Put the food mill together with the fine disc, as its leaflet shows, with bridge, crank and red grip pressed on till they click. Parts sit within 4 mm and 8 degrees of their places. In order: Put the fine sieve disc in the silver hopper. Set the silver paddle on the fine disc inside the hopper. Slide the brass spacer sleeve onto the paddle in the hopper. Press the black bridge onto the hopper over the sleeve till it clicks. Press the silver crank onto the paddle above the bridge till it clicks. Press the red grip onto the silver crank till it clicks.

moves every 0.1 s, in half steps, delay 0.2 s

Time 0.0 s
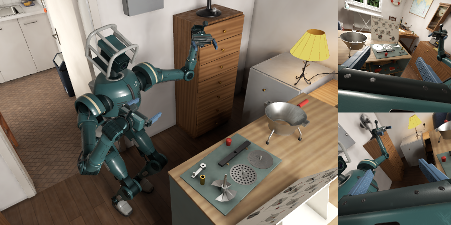C538 R470663471553515583579525444110e402716440 L544655597515515402401495484110e518720644

hold
R500496500 L500496500
R500486500e500486500 L500486500e500486500
R500470500e500470500 L500470500e500470500
R500456500e500458500 L500456500e500456500
R500448500e504450499 L500448500e499448504
R500452500e502452499 L500450500e499452504
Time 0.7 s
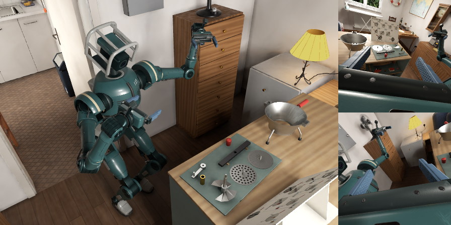C538 R470657471553515583579525444110e402710440 L544649597516515402401495484110e518714645

R500458500e500458500 L500458500e500458500
R500458500e500458500 L500458500e500458500
R500458500e500458500 L500458500e500458500
R500460500e500460500 L500458500e500458500
R500460500e500460500 L500458500e500458500
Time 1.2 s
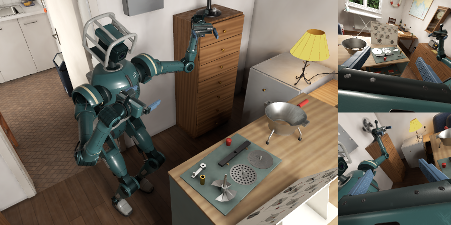C538 R470643471553515583579525444110e403698440 L544636597516515402401495484110e518702645

R500460500e500460500 L500460500e500460500
R500462500e500460500 L500462500e499462498
R500462500e498460501 L500464500e501464496
R500468500e496464501 L500468500e502468493
R500480500e496478501 L500480500e500480494
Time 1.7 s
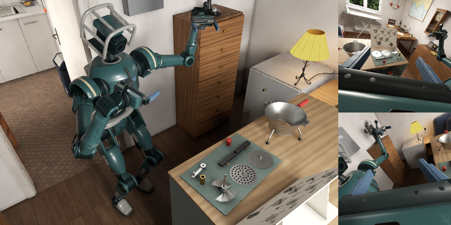C538 R470634471553515583579525445110e403688440 L544626597516515402401495484110e518691645

hold
hold
hold
hold
hold
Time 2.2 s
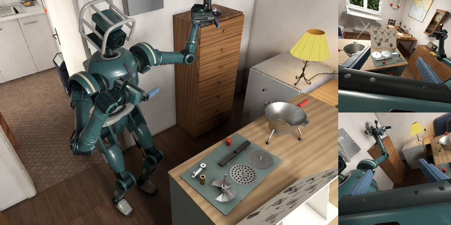C538 R470632471553515583579525444110e402685440 L544624597516515402401495484110e518689644

B502499498
B510496490
B523492479
B536487467
B546483458
B554479451
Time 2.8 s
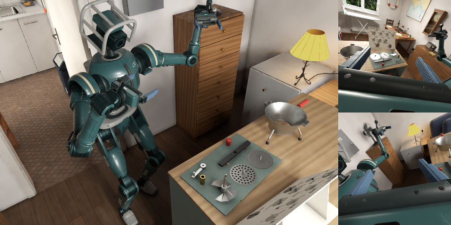C538 R469631461558516580576525440110e400685433 L550624583510514402401495489110e527689631

B558477446
B560476444
B558477445
B554479450
B547481456
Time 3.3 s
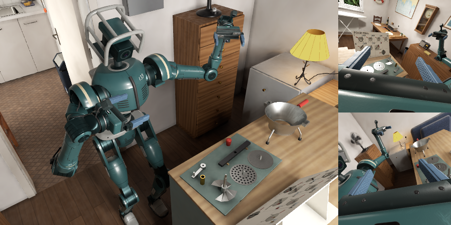C538 R463632422572515567563525427110e390685409 L566624526491515402400495508110e552689579

B537485465
B526490475
B514496487
hold
hold
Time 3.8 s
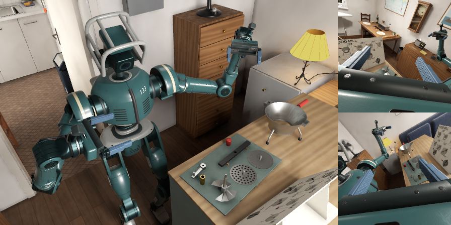C538 R456632400580515559554525420110e381685396 L570624491479515403402495520110e562689546

hold
hold
hold
hold
hold
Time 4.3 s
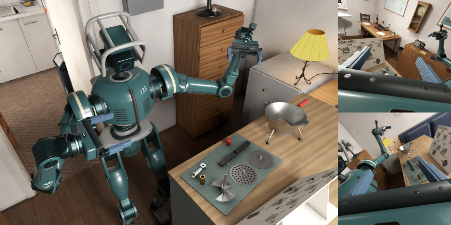C538 R456632401579515559554525420110e381685396 L570624492480515403402495520110e562689546

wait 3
L501502496501500502500
L500504489503500503500
L502506480506498504500
L503506473508498506500e503492497
L503510467512498509500e504492492
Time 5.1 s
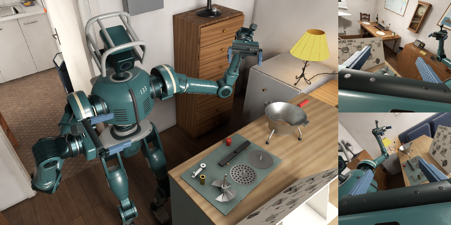C538 R456631401579515559554525420110e381685396 L570624491480516403402493520110e562688546

L505514460515496512500e504490492
L506518456515494512500e503490497
L506522451517494513500e504488494
L506528445520494514500e504488494
L507534440521492516500e504488492
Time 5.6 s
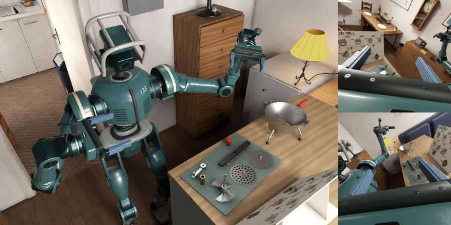C538 R456632401579515559554525420110e381685396 L571629479481527406403481514110e563686545

L506540439522490515500
L506544439524488515500
L508552438526484514500
L510558439527482516500e503486497
L512566443526482514500e504482499
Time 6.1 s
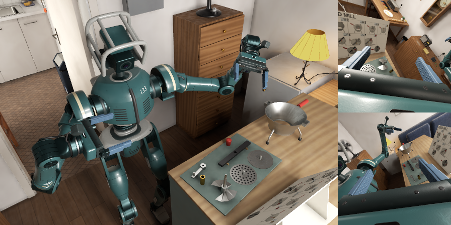C538 R456631401579515559554525420110e381685396 L573640463486545412406466498110e564682543

L513570447528480513500e503486497
L514578450527478512500e503484497
L516582456527478512500e503480501
L519586464529476509500e503480501
L520590472528474507500e502484495
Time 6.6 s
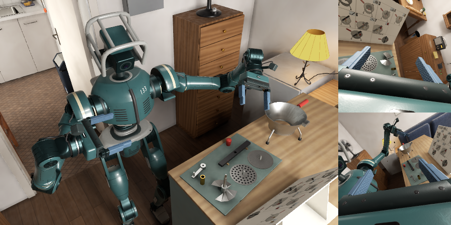C538 R456632401579515559554525420110e381685396 L576657450493563422412459474110e565678542

L522594479527474505500e502486499
L525594487527474505500e501488502
L528594496527472503500e501488502
L527594503523472500500e501488502
L527592512523474498500e500490506
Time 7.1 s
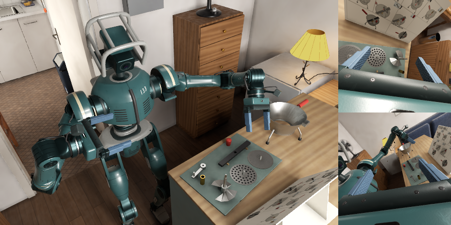C538 R456631401579515559554525420110e381685396 L582681444505580441425464445110e566674541

L528588518521474499500e500488506
L528584524521476499500e501484504
L527578529520476497500e500488506
L528574532518478496500e500490506
L525568534516480497500e500490506
